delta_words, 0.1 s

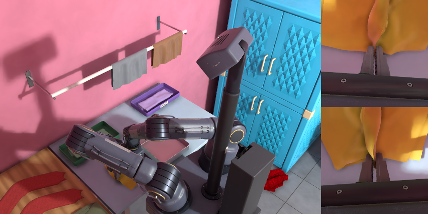R -118 1321 1103, 0 100 0, -74 0 67, 5. L -198 1321 1017, 0 100 0, 74 0 -67, 3. Base. Camera 1351, 1 65 76, 100 -2 0

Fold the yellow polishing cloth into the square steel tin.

R up 17 away 1 tipaway 0 close 5 L up 17 tipaway 0 close 3 B500500500
